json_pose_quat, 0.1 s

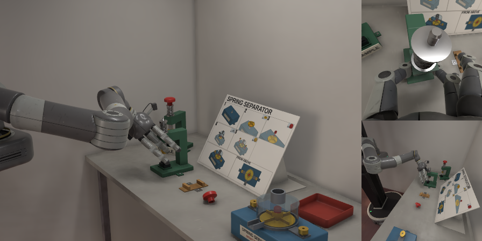R 672 -139 921, 56 -38 -74, -52 -85 5, 20, tips 0 -26 176, 30 96 176, 0 17 178, -30 95 176. Base. Camera -626 -1369 1528, 72 64 -27, 65 -76 -3
{"arm": {"position": [0.672, -0.139, 0.921], "rotation": [0.119, 0.900, -0.242, 0.342], "gripper": 0.020, "thumb": [0.000, -0.026, 0.176], "index": [0.030, 0.096, 0.176], "middle": [0.000, 0.017, 0.178], "ring": [-0.030, 0.095, 0.176]}, "base": [0.000, 0.000, 0.000]}

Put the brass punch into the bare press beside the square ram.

{"arm": {"position": [0.673, -0.140, 0.921], "rotation": [0.069, 0.923, -0.122, 0.358], "gripper": 0.005, "thumb": [0.000, -0.019, 0.173], "index": [0.030, 0.095, 0.176], "middle": [0.000, 0.006, 0.174]}}
